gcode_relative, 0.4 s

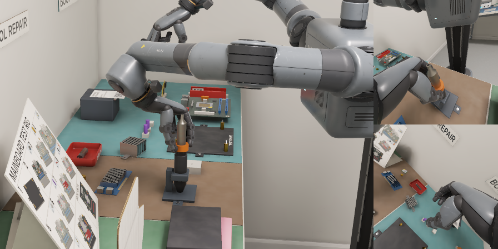R 486 -265 281, -1 0 -100, 100 5 -1, 48, tips 17 15 124, 26 79 124, 6 79 124, -13 40 66. L 472 65 136, -25 27 -93, 72 69 0, 29, tips 16 -22 123, 25 -68 125, 6 -67 124, -13 -41 58. Base. Camera 600 1472 696, -9 -94 -34, -100 9 3

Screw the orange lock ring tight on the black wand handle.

T1 G91 G1 X0.0 Y0.0 Z0.0 A0.0 B0.0 C0.0 S47.3
T2 G91 G1 X-1.7 Y-0.4 Z-0.5 A-0.1 B-0.2 C-46.3 S13.9
T2 M100 (ring) -0.2 -1.5 -1.9
